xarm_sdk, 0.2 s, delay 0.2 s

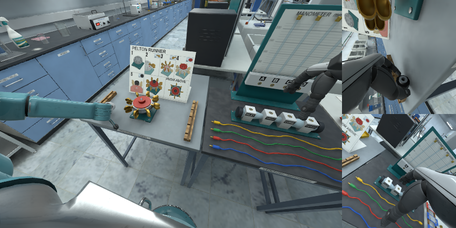R 497 -222 1147, 0 0 -100, 100 0 0, 96, tips 15 -12 123, 21 106 124, 4 106 125. L 436 535 873, -11 67 -73, -99 -16 1, 27, tips 15 -18 124, 15 -76 125, 6 -44 70. Base. Camera 142 27 1366, 64 23 -74, 34 -94 0
right.set_servo_cartesian([496.8, -222.2, 1147.4, -180.0, 0.0, 89.9])
right.set_gripper_position(850)
right.move_thumb(15.1, -12.0, 123.1)
right.move_index(21.2, 105.6, 124.3)
right.move_middle(4.1, 106.3, 125.3)
left.set_servo_cartesian([435.6, 534.8, 873.5, 179.4, 43.2, -81.2])
left.set_gripper_position(238)
left.move_thumb(15.3, -17.9, 124.5)
left.move_index(15.3, -75.9, 125.3)
left.move_middle(6.3, -43.6, 69.6)
base.move(0.0, 0.0, 0.0)

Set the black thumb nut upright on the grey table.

right.set_servo_cartesian([496.6, -222.1, 1147.5, -180.0, 0.0, 89.9])
right.move_thumb(15.0, -12.0, 123.1)
left.set_servo_cartesian([435.3, 534.9, 874.8, 179.7, 36.8, -81.0])
left.set_gripper_position(291)
left.move_thumb(15.4, -13.5, 124.5)
left.move_index(15.3, -79.9, 125.3)
left.move_middle(6.3, -43.4, 74.3)
base.move(0.0, 0.2, 0.0)
